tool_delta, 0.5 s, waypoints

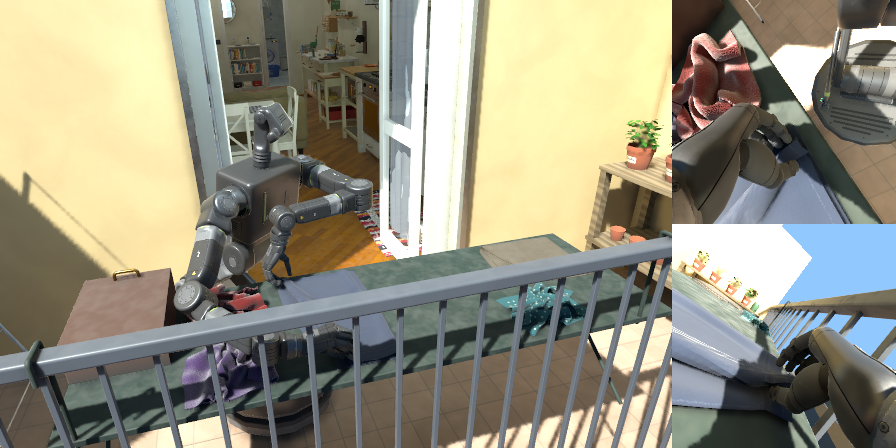R -7 836 1014, 68 71 17, 69 -70 17, 28, tips 15 25 125, 22 68 126, 3 69 126, -13 69 122, -29 70 110. L -214 836 1404, 41 91 10, 88 -42 22, 26, tips 15 -27 124, 21 -67 125, 4 -69 125, -13 -70 123, -28 -70 110. Base. Camera 1623, -2 42 91, 100 4 0

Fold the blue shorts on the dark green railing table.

R500501497500500500509t500495500i499505500m501503499r501505499l501505499 L500499499500500500511t500507500i500494500m500496500r501497498l501495499 B500500500
